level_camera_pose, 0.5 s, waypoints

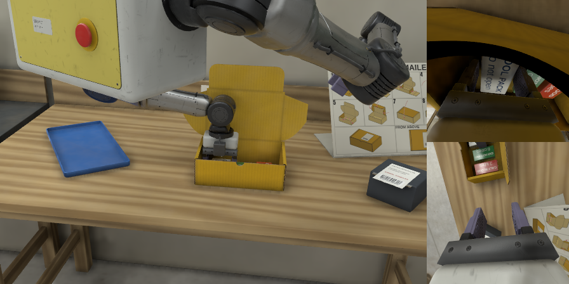R 342 342 1156, -50 87 5, 11 0 99, 50. L 32 587 1142, 0 100 0, 99 0 -11, 68. Base. Camera 608, 1 41 91, 100 -2 0
R585586539450587505511500599050 L508647535500600500599500489068 B500500500

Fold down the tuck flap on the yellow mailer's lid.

R586586539 L508618534
